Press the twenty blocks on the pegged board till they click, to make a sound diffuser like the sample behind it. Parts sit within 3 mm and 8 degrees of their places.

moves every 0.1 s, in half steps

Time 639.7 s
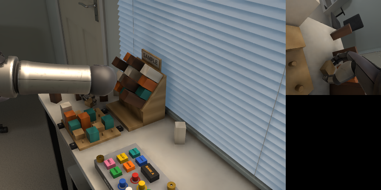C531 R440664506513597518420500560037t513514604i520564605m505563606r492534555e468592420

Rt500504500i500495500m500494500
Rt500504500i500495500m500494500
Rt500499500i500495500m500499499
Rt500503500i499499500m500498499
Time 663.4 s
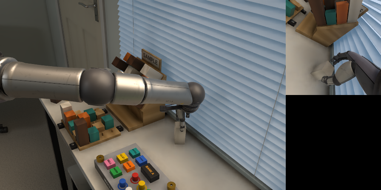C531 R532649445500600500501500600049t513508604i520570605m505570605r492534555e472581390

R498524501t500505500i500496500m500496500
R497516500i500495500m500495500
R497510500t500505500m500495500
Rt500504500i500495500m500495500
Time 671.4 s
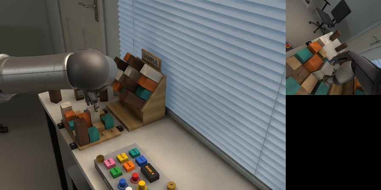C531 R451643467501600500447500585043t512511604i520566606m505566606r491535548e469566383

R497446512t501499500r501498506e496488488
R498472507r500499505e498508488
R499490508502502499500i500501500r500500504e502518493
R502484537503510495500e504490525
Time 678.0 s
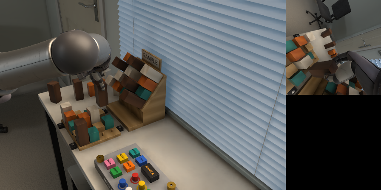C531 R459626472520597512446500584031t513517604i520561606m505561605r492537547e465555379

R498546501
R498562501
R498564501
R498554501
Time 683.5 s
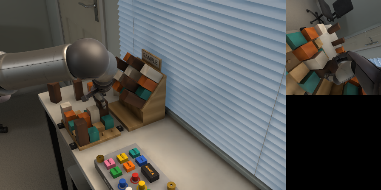C531 R459646472517598512447499585029t511518604i520560605m505560605r492536547e469562387

R502520499e503506503
R500506500
R499494498
R499492498
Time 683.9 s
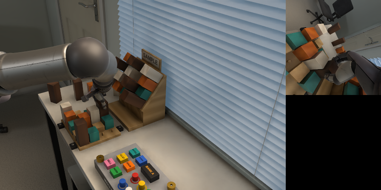C531 R459646472517598511447500585030t512517604i520560605m505560605r492537547e469561387

R499492498
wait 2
R498496501t503528491i499486496m500486495
R498498501t501510498i500495499m500495499
Rt500499500i500501500m500501500
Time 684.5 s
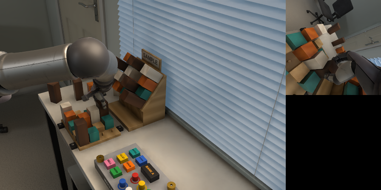C531 R459646472516598511447500585031t512517604i520560605m505560605r492537547e469561387

R497496500t500498500i500502500m500502500
R497480500t500497500i500503500m500503500
R497462500t500497500i500504500m500504500
R498440501t500494500i500507500m500506500r500499504
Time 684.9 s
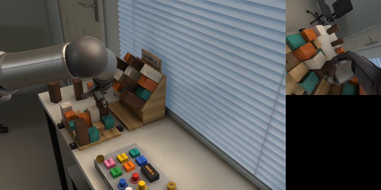C531 R459643472517598511447500585037t512514604i520564605m505564606r492537547e468560386

R498428501t500496500i500504500m500503500r500497505
R498434501t501498500i500501500r500498506
R497450500r500499505
R497470500t501501500
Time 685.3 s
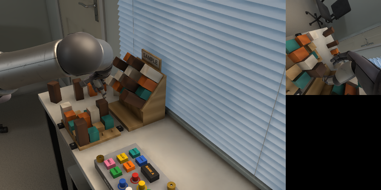C531 R459631472517598511447500585044t512510604i520567605m505567606r492534553e466556382

R498486501t500501500r500500502
hold
Rr500500501
hold
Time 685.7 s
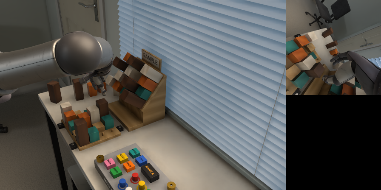C531 R459630472517598511447500585043t513511604i520567605m505567606r492534555e466556381

B500501500
B501510500
B501524500
B502537500
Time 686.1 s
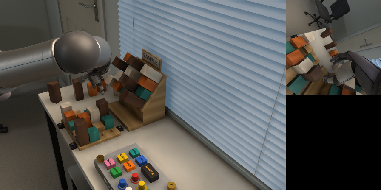C531 R456630477516598511447499585043t513511604i520567605m505567606r492534555e464556385

B502541500
B502534500
B501518500
hold
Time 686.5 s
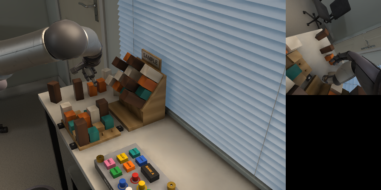C531 R449630489517598510447500585043t513511604i520567605m505567606r492534555e456556397

hold
hold
hold
hold
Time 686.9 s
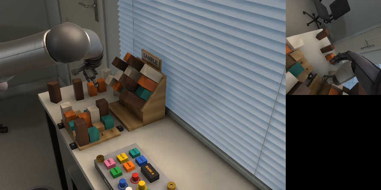C531 R450630487516598511447500585043t513511604i520567605m505567606r492534555e457556397

hold
hold
hold
hold
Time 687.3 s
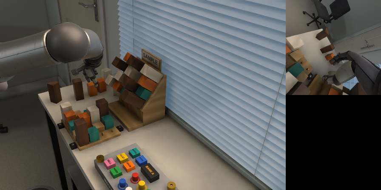C531 R450630487517598511447500585043t513511604i520567605m505567606r492534555e457556397

R495498517498502501500t500499500i500502500m500502499
R491500533498502504500t500497500i500503500m500503499
R487508557495504507500m500503500
R482520576495506509500
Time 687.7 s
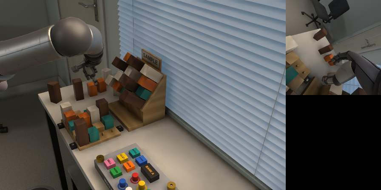C531 R448631494514599508449500586048t512509604i520570605m505570605r492534555e458555403

R480532593493506511500
R476542601494508512500
R475546607494508512500
R474548605494508512500
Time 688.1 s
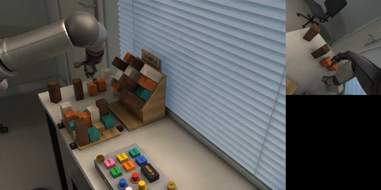C531 R444638512507600503453500588049t512509604i520570605m505570605r492534555e459557424

R475546597495506509500
R478542584496506508500
R483534565498506507500
R489526547499504506500
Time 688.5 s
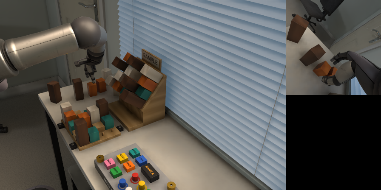C531 R440646526501600500456500590049t512509604i520570605m505570605r492534555e457565440

R494520528500502503500
R496514514
R498510504
R498506501500500500500
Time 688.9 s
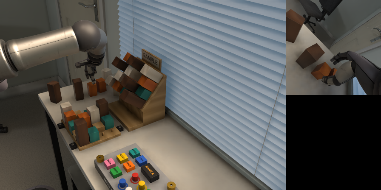C531 R440649529500600500457500590049t512509604i520570605m505570605r492534555e456569444

hold
hold
hold
R497506500
R497516503
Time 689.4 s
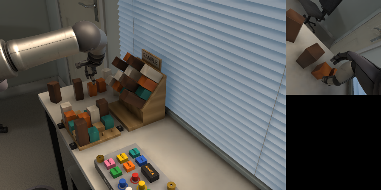C531 R440649529500600500457500590049t512509604i520570605m505570605r492534555e456569444

R497526503e501524507
R497530503e501526504
R497528500
R499524498t500505500i500496500m500496500
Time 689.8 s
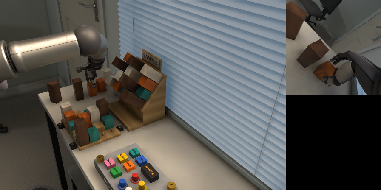C531 R439654529500600500457500590049t512509604i520570605m505570605r492534555e456573445

R499516498t500506500i500495500m500495500
R498510501i500495500m500495500
R498506501t500504500i500495500m500495500
Rt500504500i500495500m500495500
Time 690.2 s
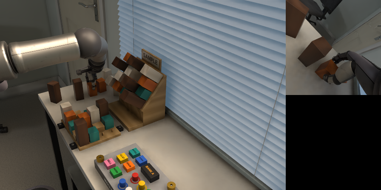C531 R439657529500600500457500590038t513514604i520564605m505565605r492534555e456575446

Rt500504500i500495500m500495500
Ri500495500m500495500
Rt500502500i500499500m500499500
R499496498t501508499i499497499m500497499r500500499
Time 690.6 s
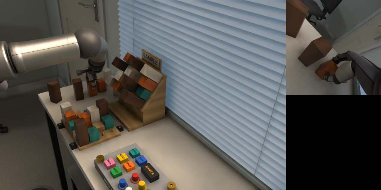C531 R439657529500600500457500590033t512515605i520561606m505561606r492534555e456575446

R499482498t501515497i499494498m500495497r500500497
R497462497t501516496i499493498m500493497
R500438490t501516497i499492499m500492498
R504420479500498500500r500500498
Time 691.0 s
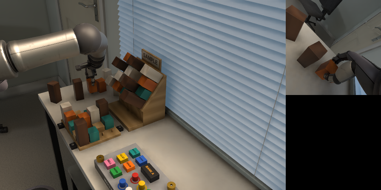C531 R439651528500600500457500590031t513517604i520561605m505561605r492534553e457571444

R508414455500496500500i499491499r500500498
R513418433500494500500r500500498
R518438411500492500500
R521458396500492500500t501516496r500500498
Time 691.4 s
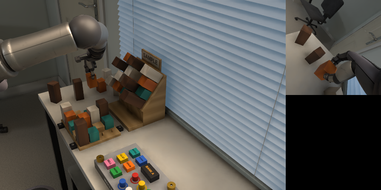C531 R443636515500600501453500588031t513517605i520560606m505560605r492534550e459561431

R522478387500490500500e513498382
R524492386500490500500e507508381
R521504396500492500500r500501498e502518393
R517514409499494498500e497520410
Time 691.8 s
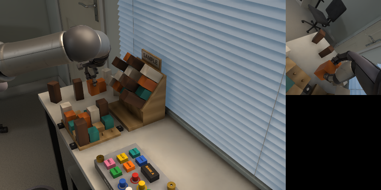C531 R447635498500600501449499586031t512517604i520560606m506561605r492534549e461562411

R511522434499494498500e497522438
R507528458
R503526482r500501499
R501520494
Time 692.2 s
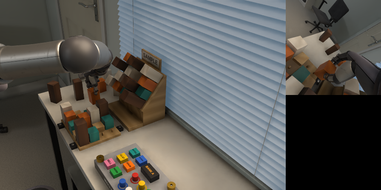C531 R449640488501600501447500585031t512517604i520560606m506561605r492536547e461565402

R500512500
hold
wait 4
R497498503
hold
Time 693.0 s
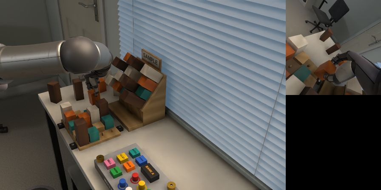C531 R449641488501600501447500585031t512517604i520560606m506561605r492536547e461566403

hold
hold
R497504503499500506500
R498510504498500510500
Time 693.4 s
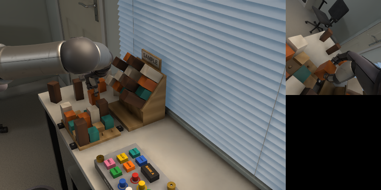C531 R449641488499600501447499585031t512517604i520560606m506561605r492536547e461566403

R498520504498500510500
R500528503
R498530501
R497524500
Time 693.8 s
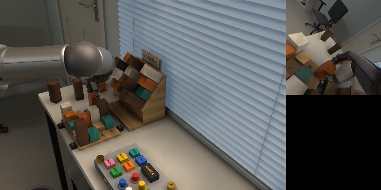C531 R449646489495600500447498585031t512517604i520560606m506561605r492536547e462570405

R498516501
R498512501
R498508501
R498506501
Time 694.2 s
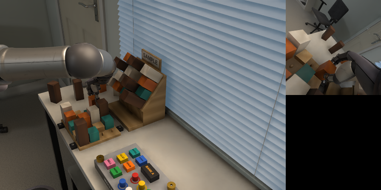C531 R449649489495600500447498585031t512517604i520560606m506561605r492536547e462571405

R498506501
R498506501
hold
R497502500
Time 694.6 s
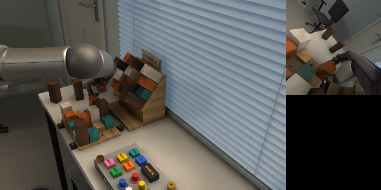C531 R449650489496600500447498585031t512517604i520560606m506561605r492536547e462572406

hold
hold
hold
R498506501
R498510501t501512498i500494499m499494499
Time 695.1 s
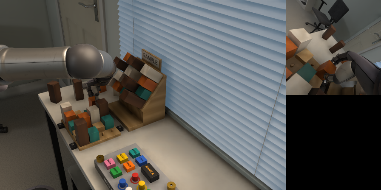C531 R449650489496600500447498585031t512517604i520560606m506561605r492536547e462572406

R498510501t500504500i500498500m500498500
Rt500499500i500501500m500501500
Rt500498500i500502500m500502500
Rt500497500i500504500m500503500
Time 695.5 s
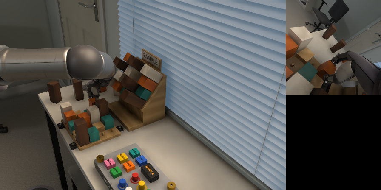C531 R449652489496600500447498585035t512514605i520562606m505562606r492536547e462572406

Rt500496500i500504500m500504500
Rt500496500i500505500m500505500r500499504
Rt500498500
Rr500500505
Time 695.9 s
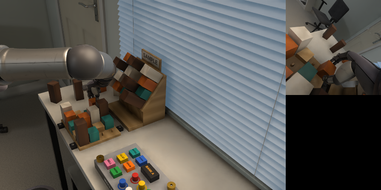C531 R449652489496600500447498585043t512511605i520567606m505567606r492535549e462572406

Rr500499505
hold
R497500503500500497500r500499503
R496504501
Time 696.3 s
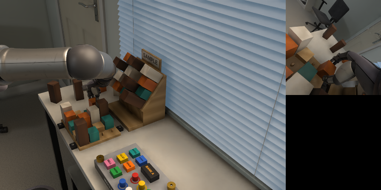C531 R449652489496600500447498585044t512511605i520567606m505568606r492534555e462572406

R497506500499500496500
R497506500499500496500t500505500i500495500m500495500
R497506500501500494500i500494500m500494500
R497506500t500505500m500494500
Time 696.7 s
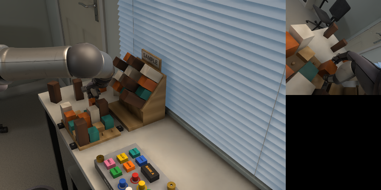C531 R449653489499600500447500585038t512514605i520564606m505564606r492534555e462572407

Rt500505500i500493500m500494500
Rt501500500i500493500m500494500
Rt500501500i500497499m500498499
Rt501508498i499496498m500497498
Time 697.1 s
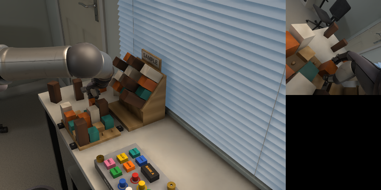C531 R449653489499600500447500585033t512514605i520559606m505560606r492534555e462572407

Rt501516497i499495498m500495497r500500497
R498500501t501518496i499493498m500493497
hold
Ri499492498r500500498
Rr500500498
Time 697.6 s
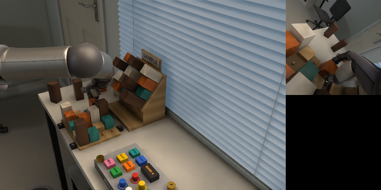C531 R449654489499600500447500585031t512516604i520559605m506560605r492534551e462572407

Rt502520495i499490498m499491497r500500498
R498500501t503531490i498484496m499485495r500500498
R498502501t504535487i498482495m499483494r500500498
R498508501t504536486i498481494m499482493r500501498
R498514501
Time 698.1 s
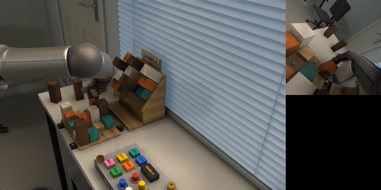C531 R449654489500600500447500585030t512517604i520559605m505559605r492534549e462572407

R497520500r500501499
R497526500
hold
Rr500501499
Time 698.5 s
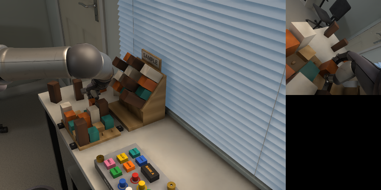C531 R449654489500600501447499585030t512516604i520558605m505559604r492535548e462572408

R500508500
R500496500
R500494500
R500494500
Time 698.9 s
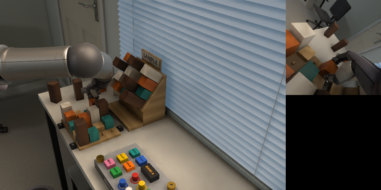C531 R449654489499600500447500585030t512516604i521558605m505559605r492536547e462572407

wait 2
R498496501t503528491i498485496m500486495
R498498501t501510498i499495499m500495499
Rt500499500i500501500m500501500
R497496500t500498500i500502500m500502500
R497480500t500497500i500503500m500503500
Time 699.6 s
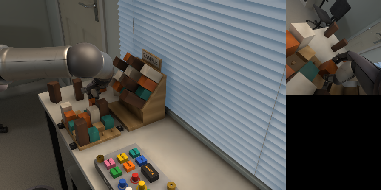C531 R449654489499600500447500585034t512514604i521561605m505561605r492536547e462572407

R497460500t500497500i500504500m500504500
R498430501t500495500i500507500m500507500r500499504
R498408501t500497500i500505500m500504500e489462473
R498386501t500499500r500499504e485456468
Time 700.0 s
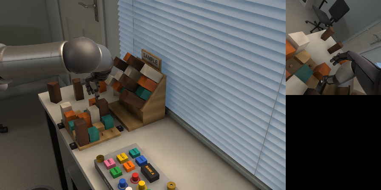C531 R449643489500600500447500585044t512510604i521567605m505567605r492535550e461566404

R497374500i499500500r500499504e482454468
R497368497t500501500r500499504e479450468
R499374486t500498500i500503500m500503500e478460463
R503406449499498498500i500503500r500499502e474484436
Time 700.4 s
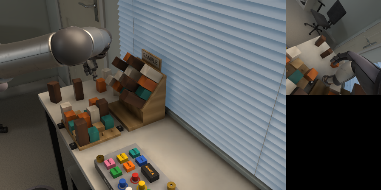C531 R449620488500600500447500585045t512510604i520568605m505568605r492534554e458558398

R507444423t500501500i500499500m500499500
R507470464500496500500i500498500m500498500
R506482533500494500500t501499500i500501500m500501500
R502486598498494501500
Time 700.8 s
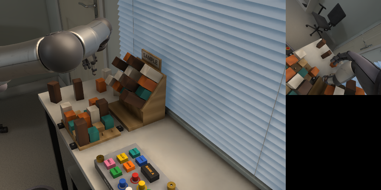C531 R450612481500600501445499584045t512510604i520568605m505568605r492533555e455557392

R497490628498494501500
R495492635500496500500t500499500
R495492635502496499500
R494492636
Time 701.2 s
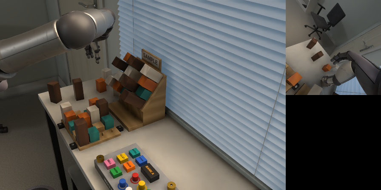C531 R450610504500600499442500582049t513509604i520570605m505570605r492533555e458553415

R494492636502498499500
R494496636502498499500e483524632
R493506629502496499500
R494544602
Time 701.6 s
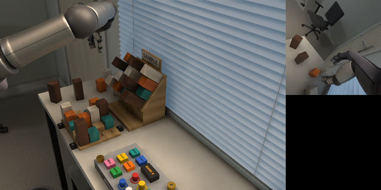C531 R449610528500600499441500580049t513508604i520570605m505570605r492533555e455557439

R497586569
R500618536
R501628514
R498620504
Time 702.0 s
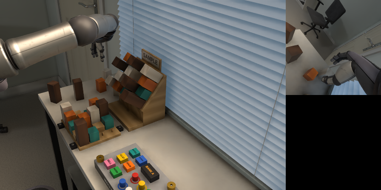C531 R449628538500600500440500580049t513508604i520570605m505570605r492533555e453568450

R497608500
R497584500
R499564498
R499540498
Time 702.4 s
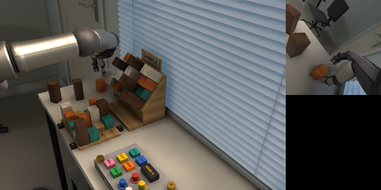C531 R449645538500600500440500580049t513508604i520570605m505570605r492533555e453577452

R499524498
R497512500
R498506501
hold
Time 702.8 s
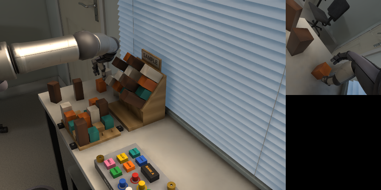C531 R449649538500600500440500580049t513508604i520570605m505570605r492533555e453579452

hold
hold
R491484495500498500500
R480468491500496500500
R459456481500490500500e511466478
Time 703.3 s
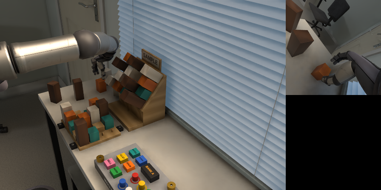C531 R447646537500600500439500580049t513508604i520570605m505570605r492533555e453577452

R438454470500484500500e513462472
R415458461500478500500e512460470
R403462455500476500500
R393470450500474500500
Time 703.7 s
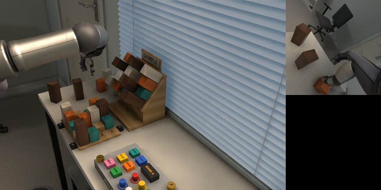C531 R434639531500600500430500572049t513508604i520570605m505570605r492533555e455570446

R392474448498472501500
R391480447498472501500
R392486448498472501500
R398494453500474500500
